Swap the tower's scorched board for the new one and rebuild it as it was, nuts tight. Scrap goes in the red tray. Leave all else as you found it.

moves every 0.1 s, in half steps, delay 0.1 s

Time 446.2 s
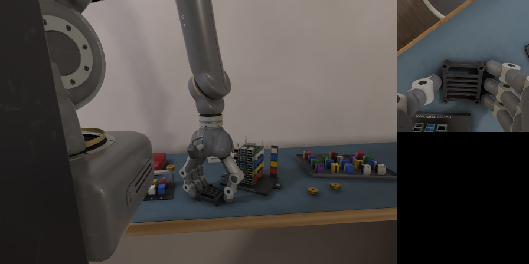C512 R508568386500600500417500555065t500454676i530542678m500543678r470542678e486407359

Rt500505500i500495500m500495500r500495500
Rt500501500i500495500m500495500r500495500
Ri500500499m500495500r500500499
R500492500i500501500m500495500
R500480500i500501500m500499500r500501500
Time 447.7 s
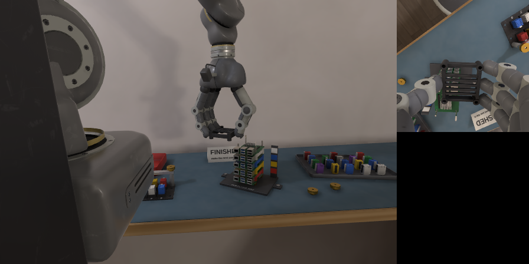C512 R519526395500600501417500555054t500458676i530537678m500536678r470538678e469394335

R584498562
R575524554
R549536537499498498500
R524536518
R509526507
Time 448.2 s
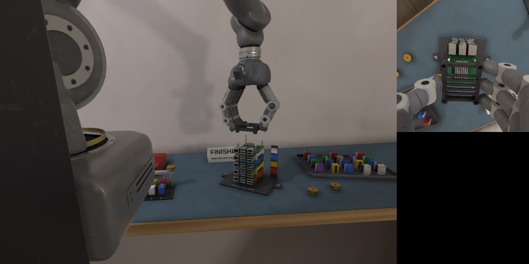C512 R537528408499600499416500555054t500458676i530537678m500535678r470538678e481401350

R503516501502500499500
R500510500
R499510498
hold
hold
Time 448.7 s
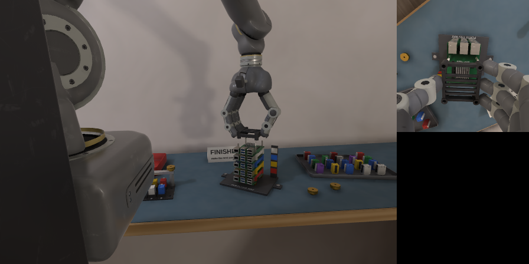C512 R538533408500600500416500555054t500458676i530537678m500535678r470538678e483403353

hold
R499502503498500501500
R497506503497502503500
R499510503
R500510500
R499508498
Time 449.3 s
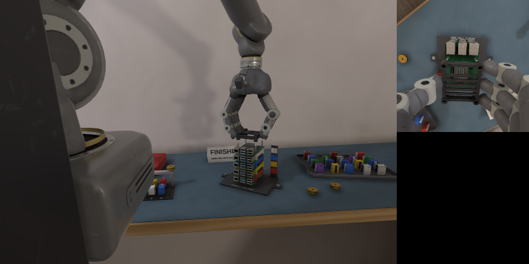C512 R537534409498600498417500555054t500458676i530537678m500535678r470538678e484404354

R500508500
R500504500
hold
hold
R500506500
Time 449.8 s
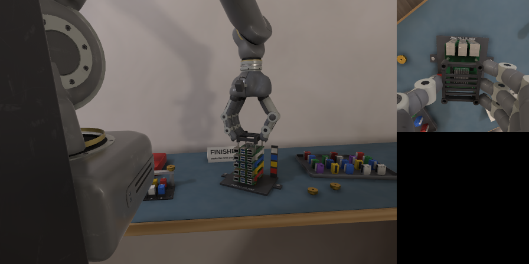C512 R537535409498600498417499555054t500458676i530537678m500536678r470538678e484405355

R500514500
R500520500
R500520500
R500518500
R500516500
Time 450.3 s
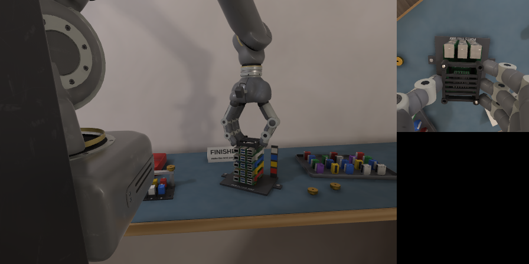C512 R537540409498600498417499556054t500458676i530537678m500536678r470538678e486406356

hold
R500502500
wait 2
R500502500t500508498i500496499m500496499r500496499
Rt500503500i500499500m500499500r500499500
Rt500499500i500501500m500501500r500501500
R500500500t500498500i500502500m500502500r500502500
R500488500t500497500i500503500m500504500r500503500
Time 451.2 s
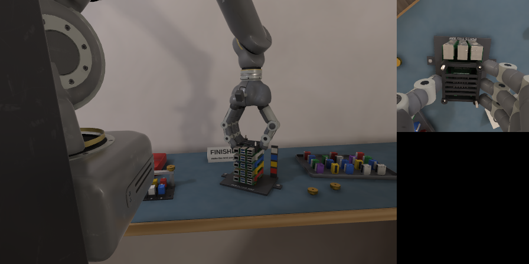C512 R537541409498600498417499555056t500457676i530538678m500536678r470539678e487407357

R504472499t500496500i500505500m500505500r500505500
R517454489500498500500t500492500i500508500m500510500r500508500
R537446475t500495500
R569454456500498500500t500497500
R593472440500496500500
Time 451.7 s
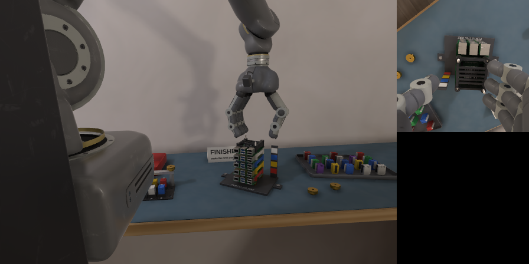C512 R543531405499600499416500554072t500450676i530546678m500546678r470546678e485404353

R603500434500494500500
R599528435502494499500
R586560445501496497500
R571584455501496497500
R547596471501496497500
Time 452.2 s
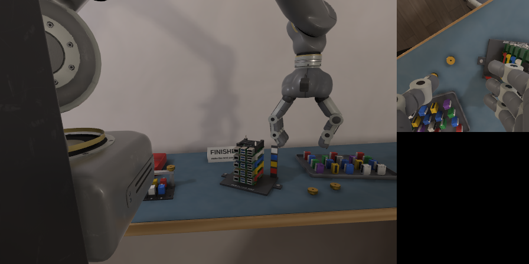C512 R569538388499600499414499550074t500450676i530547678m500547678r470547678e498409350

R526594484
R509570495501498497500
R502544499
R498520501
hold
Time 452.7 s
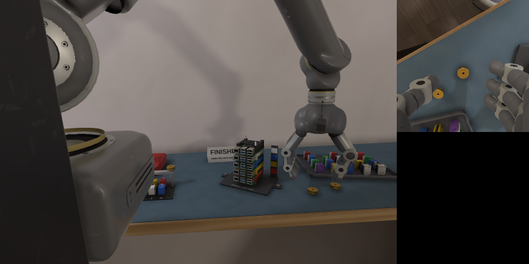C512 R574557385499600500413500549074t500450676i530547678m500547678r470547678e511419354

hold
hold
R501514502t500504500i500496500m500496500r500496500
R501530504t500512500i500488500m500488500r500488500
R501540504t500512500
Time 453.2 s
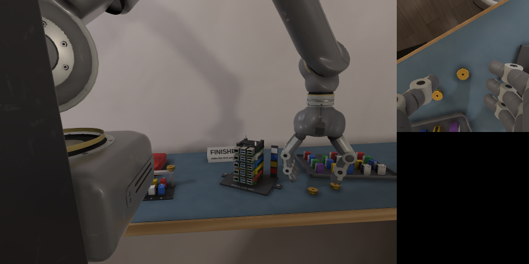C512 R574559385500600500413500549071t500451676i530546678m500546678r470546678e512420354

R503542503t500512500i500488500m500488500r500488500
R501536502t500512500i500488500m500488500r500488500
R501524502t500512500i500488500m500488500r500488500
R498512501t500512500i500488500m500488500r500488500
Rt500512500i500488500m500488500r500488500
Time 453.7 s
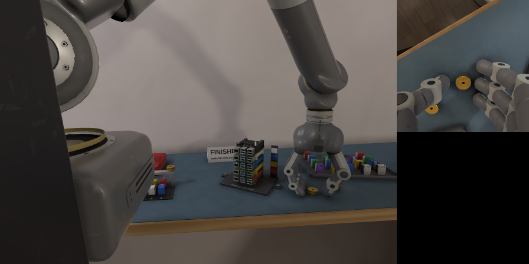C512 R575568386500600500413500549036t500468676i530527678m500528678r470527678e516425357

Rt500511500i500494500m500494500r500495500
Rt500506500i500494500m500494500r500495500
Rt500501500i500499500m500499500r500499500
Rt500504498i500498499m500496498r500498499
R498498501t500508497i500497499m500494498r500497499
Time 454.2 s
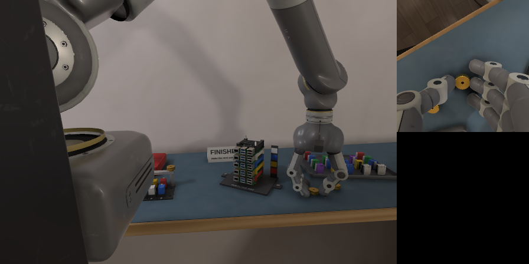C512 R575568386500600500413500549021t500476677i530518678m500520679r470519678e516425357

R498492501t500512495i500495498m500493497r500496498
R500480500t500510496m500493498
R499472498t500509497m500491497r500497499
R499472498t500507498e485486499
R500478500i500499500m500489497
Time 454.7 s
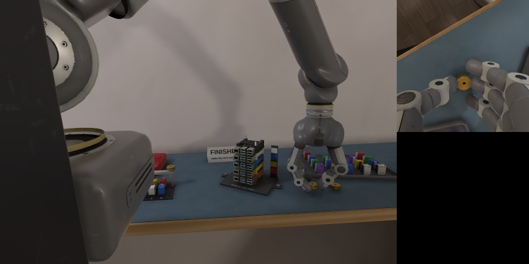C512 R575564386500600500413500549018t500480675i530513676m500522679r470515676e514423356

R501488502
R500496500
hold
hold
R498486501500502500500
R494468502500506500500
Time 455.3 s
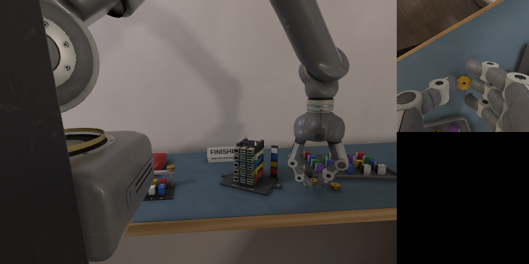C512 R575561386500600500413500549018t500480675i530513676m500522679r470514676e513422356

R483442507500512500500i500499500m500488496r500499500
R470422512500518500500
R447412518500524500500
R426412525498530501500
R412422532498532501500
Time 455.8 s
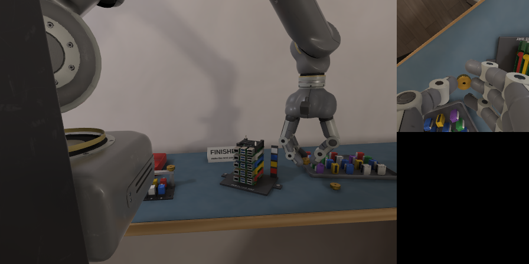C512 R568545388500600501420500560018t500480675i530512676m500522679r470513676e501411353

R404436535498530501500
R405458533499526503500
R415480529499522503500
R443502520501516502500
R472516511500508500500
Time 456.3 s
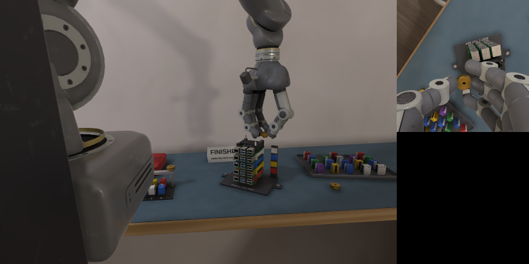C512 R543530397500600500439500579018t500480675i530512676m500522679r470513676e481401348

R491514504
hold
R500500500501500502500
hold
hold
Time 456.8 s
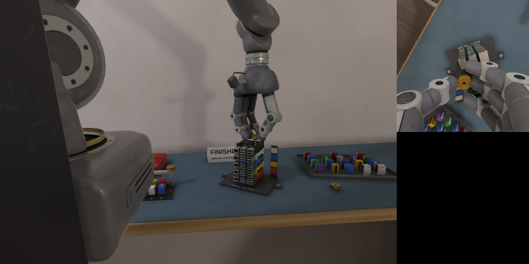C512 R539532398500600500442500581018t500480675i530512676m500522679r470513676e480401349

R500504500
R500510500t500506498m500487495
R500514500
R500512500
R498510501
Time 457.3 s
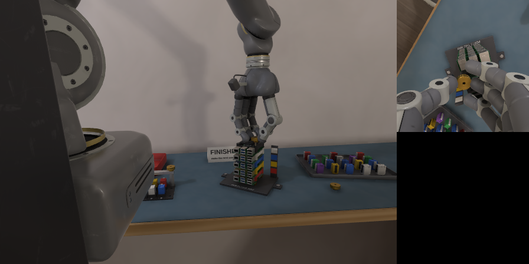C512 R540534398500600500442500581018t500480675i530512676m500521679r470513676e481402350

R500510500500508500500
R500506500500546500500
R500502500499584498500
R499502498499602498500
R499502498500606500500
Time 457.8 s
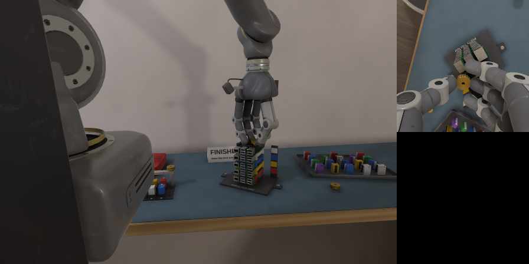C512 R539536398500600500472500596018t500479675i530512676m500520678r470513676e481402353

R499502498500608500500
R500502500500608500500
R498502501500606500500
R498502501500608500500e474508527
R498502501500594500500
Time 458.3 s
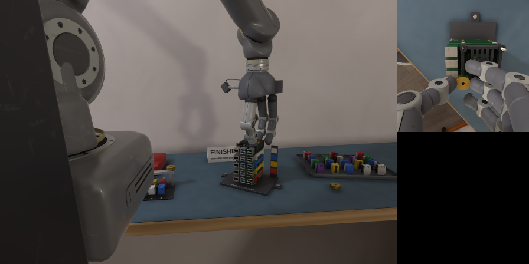C512 R539536398500600500567500574018t500479675i530512676m500520678r470513676e476403357

R498500501500550500500
R500502500500514500500
hold
hold
R507500506t500505499m500493498
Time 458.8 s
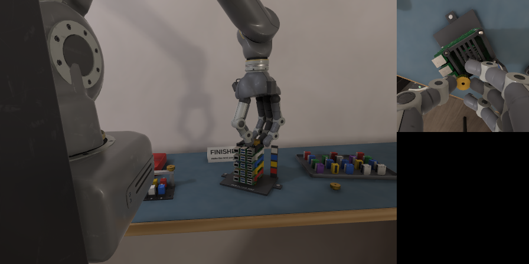C512 R539536398500600501592500539018t500479675i530512676m500520678r470513676e473404360

R513500512t500501500m500499500
R516502530t500499500i500501500m500502500r500501500
R519502548t500500499i500503500m500505500r500503500
R536502544t500501498i500505500m500506500r500505500
R554500524t500500498i500510500m500507500r500509500
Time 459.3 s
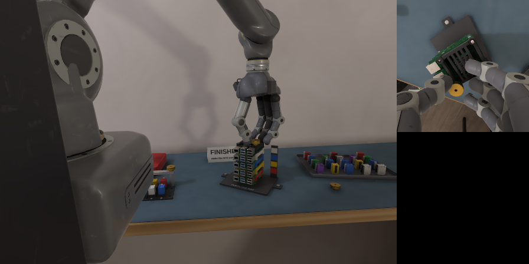C512 R541536404499600500592500539026t500471677i530512676m500520678r470514676e474407364

R555498493500500500500t500499498i500511501m500504500r500509501
R544498470t500498500i500509502r500508502
R517500455t500497500i500506502m500501501r500505502
R489500451i500503501
R465498464t500499500i500502500r500502500
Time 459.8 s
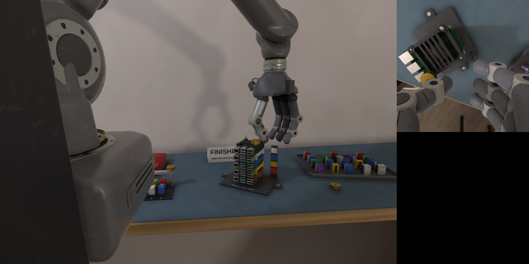C512 R552536401499600500592501539031t500472675i530524678m500526678r470524678e480409366

R449500484t500498501r500501500
R447500512t500496502r500501500
R457500538
R485502555t500498501
R517502554
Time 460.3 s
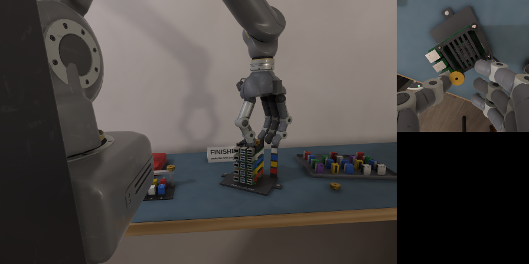C512 R541536399500600500592500539035t500469676i530526678m500527678r470526678e474405362

R541500533t500502500
R554498511t500504499
R552498484t500505499
R537500458t500505499
R506500448
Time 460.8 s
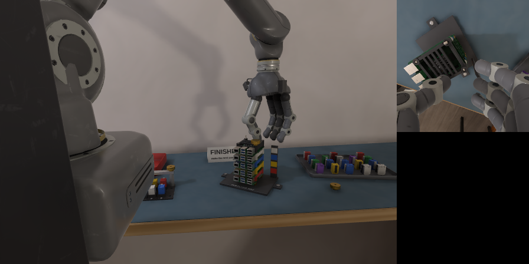C512 R550536406499600500592501539033t500470676i530526678m500527678r470526678e479410368

R476500454
R456500474t500499500
R447500497t500497501
R452500525t500495501
R467500552t500495501
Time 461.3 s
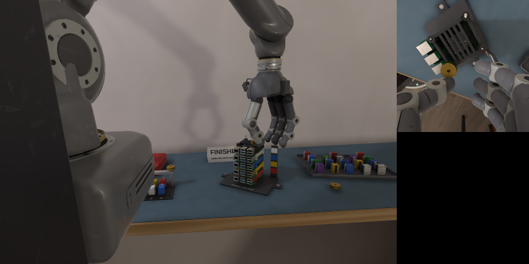C512 R545536396500600500592500539029t500475675i530526678m500527678r470526678e476405361

R502500559
R532500548
R549500522
R555500498t500504499
R544500470t500505499
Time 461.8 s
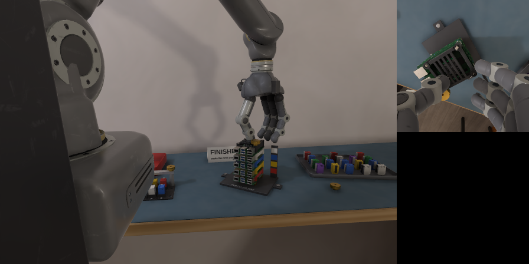C512 R546536407499600500592501539036t500467677i530526678m500527678r470526678e477409367

R524500450
R491498450t500501500
R466498462
R451500485t500498501
R446502510t500495501
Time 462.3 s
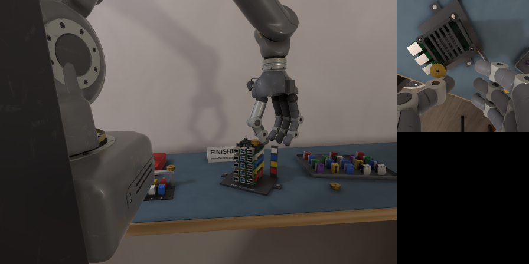C512 R549536397500600500592500539028t500476675i530526678m500527678r470526678e478407362

R460502539t500494502
R483502560t500496501
R517500554
R542500537
R553500509t500503499
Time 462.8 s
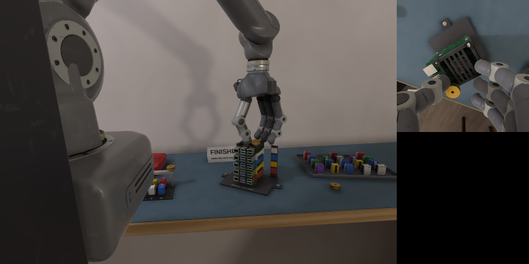C512 R542536405500600500592500539036t500467677i530526678m500527678r470526678e475407365

R554500483t500505499
R535500458
R509500447t500502500
R476498456
R455500473
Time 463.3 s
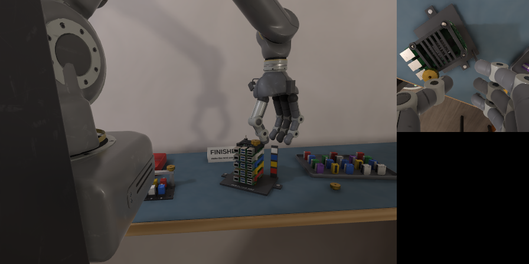C512 R552536400499600500592500539031t500473676i530526678m500527678r470526678e480409365

R451500500t500498500
R453500523t500495501
R468500528t500495501
hold
hold
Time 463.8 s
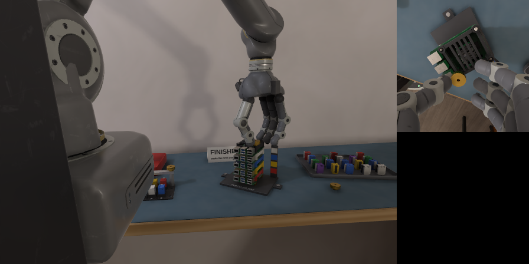C512 R541536399500600500592500539033t500470676i530526678m500527678r470526678e475405361

hold
R501500525t500502500
R507500545
R527502543t500504499
R547502527t500505499
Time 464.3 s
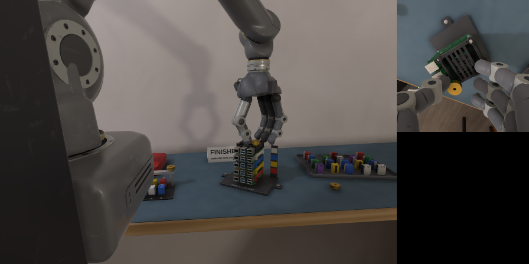C512 R541536404500600500592500539036t500468677i530526678m500527678r470526678e475406363

R553500499t500505499
R546500476t500505499
R523500459e507496491
R499498453t500501500
R473498459t500499500
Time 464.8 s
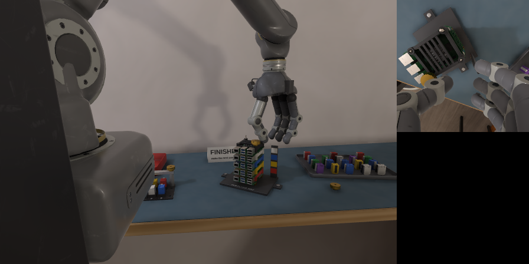C512 R552536402499600500592501539031t500473676i530526678m500527678r470526678e480410366

R456500474t500498500
R449500501t500496501
R452500525
R470502548t500495501
R499504558
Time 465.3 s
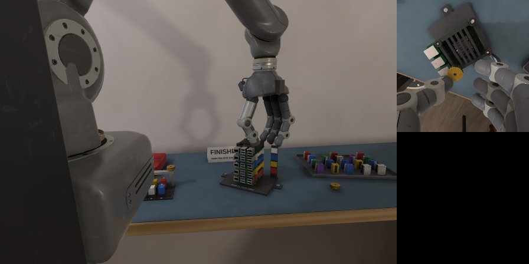C512 R542536397500600500592500539032t500471676i530526678m500527678r470526678e475405361

R529502547
R547500527
R551500499t500503500
R548500475t500504499
R528500455t500504500
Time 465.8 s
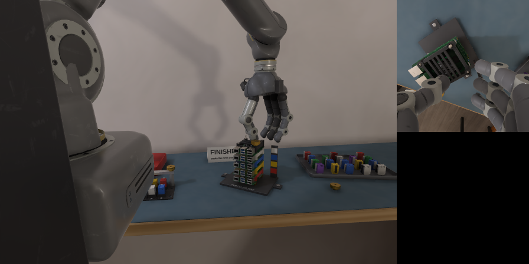C512 R548536407499600500592501539035t500468676i530526678m500527678r470526678e478410368

R499500449t500502500
R472500462t500501500
R456500476
R451500502t500497501
R451500523t500494501
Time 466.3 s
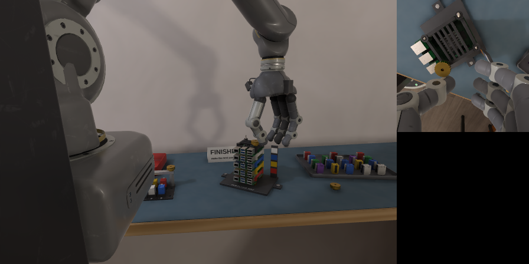C512 R547536396500600500592500539027t500476675i530526678m500527678r470526678e478406361

R460502524t500493501
R475504514500494500500t500496501
R491502499500454500500
R499498496500414500500t500501500
R500500500500396500500
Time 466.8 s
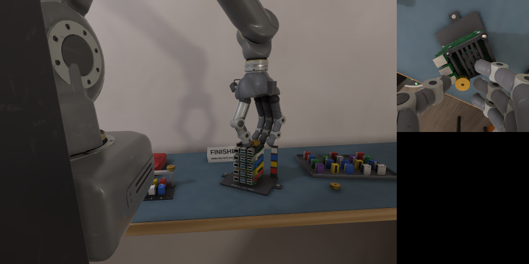C512 R539536399500600500585500553034t500469676i530526678m500527678r470526678e474404359

R501500502500400500500
R502498499500438500500
hold
R501500502500498500500
hold
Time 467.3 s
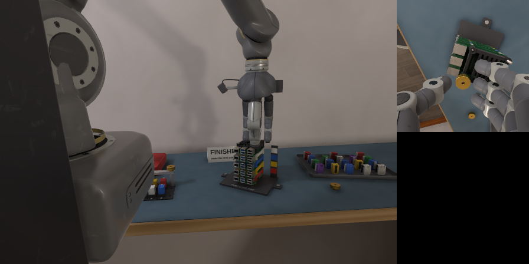C512 R539536398500600500533500594033t500470676i530526678m500527678r470526678e478403355

Rt500504500i500496500m500495500r500496500
R499502498t500511500i500490500m500494500r500490500
Ri500495500r500496500
R499500498t500505500i500495500m500494500r500495500
Rt500502499i500499500m500498499r500499500
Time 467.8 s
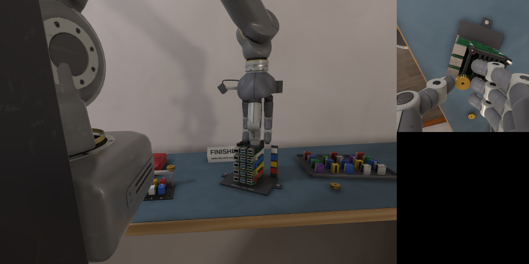C512 R539536398500600500533500594022t500477676i530520678m500522679r470520678e478403355

Rt500507497i500496499m500494498r500496499
R500500500500506500500t500513495i500494498m500492497r500494498
R500500500500544500500t500508497i500497499m500495498r500497499
R499500503500586500500t500508497i500498499m500493498r500498499
R499500503500604500500t500508497i500499500m500492498r500499500
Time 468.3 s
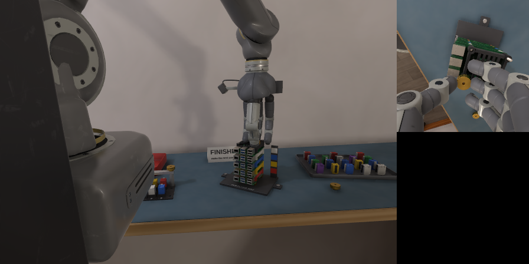C512 R539536398500600500547500589019t500480675i530515677m500522678r470515677e477403356

R499498503500610500500t500510496i500498499m500491497r500498499e475508529
R500498504500612500500t500512496i500497499m500490497r500497499
R500500504500612500500t500513495i500496499m500489497r500497499
R501498504500612500500
R503498503499614498500t500513495m500488496r500497499
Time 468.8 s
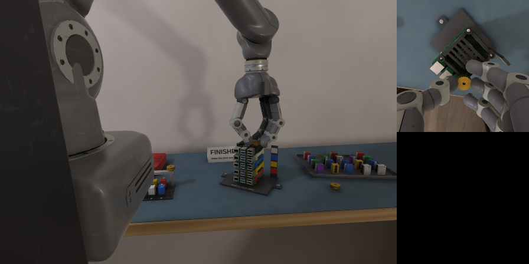C512 R539536398500600500600500505018t500481675i530513676m500522679r470513676e471405363

R503500503499616498500m500487496r500498500
R503500501499616498500i500499500
R504500500500616500500r500499500
R504500499500616500500i500499500m500486496
R504500499499618498500t500512496m500486495
